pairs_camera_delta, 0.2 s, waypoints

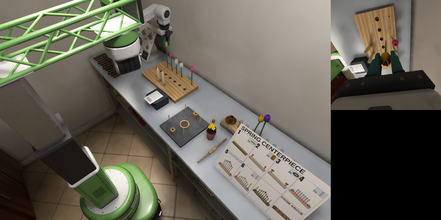R 3 -468 1409, 7 64 77, 78 -51 35, 28. Base. Camera 1057, -8 -65 -76

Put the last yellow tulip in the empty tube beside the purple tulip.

position x=+12 y=+33 z=-40 rotation rx=-0.8 ry=-0.1 rz=+0.2 grip=-3 | base forward=+0 left=+0 turn_left=+0.0
